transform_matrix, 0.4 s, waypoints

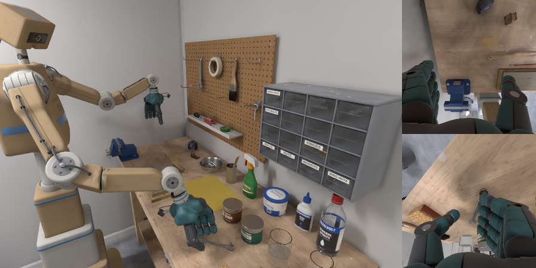R 499 -673 54, 30 -23 -92, 64 77 1, 45, tips 0 -37 181, 43 34 183, 14 34 183, -14 34 183, -43 34 183. L 653 241 273, 0 0 -100, 0 -100 0, 156, tips 0 97 180, 43 -93 183, 14 -93 183, -14 -93 183, -43 -93 183. Camera 183 -1260 715, 45 82 -35, 87 -49 -2
right matrix: -0.710 0.636 0.301 0.499 0.592 0.771 -0.233 -0.673 -0.381 0.013 -0.925 0.054; gripper: 0.045; thumb: 0.000 -0.037 0.181; index: 0.043 0.034 0.183; middle: 0.014 0.034 0.183; ring: -0.014 0.034 0.183; little: -0.043 0.034 0.183
left matrix: 1.000 0.000 -0.002 0.653 0.000 -1.000 0.002 0.241 -0.002 -0.002 -1.000 0.273; gripper: 0.156; thumb: 0.000 0.097 0.180; index: 0.043 -0.093 0.183; middle: 0.014 -0.093 0.183; ring: -0.014 -0.093 0.183; little: -0.043 -0.093 0.183

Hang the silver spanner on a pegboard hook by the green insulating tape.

right matrix: -0.710 0.637 0.301 0.499 0.592 0.771 -0.234 -0.673 -0.381 0.012 -0.925 0.049; gripper: 0.046; index: 0.043 0.035 0.184; middle: 0.014 0.035 0.184; ring: -0.014 0.035 0.184; little: -0.043 0.035 0.184
left matrix: 1.000 0.000 -0.002 0.653 0.000 -1.000 0.003 0.242 -0.002 -0.003 -1.000 0.273
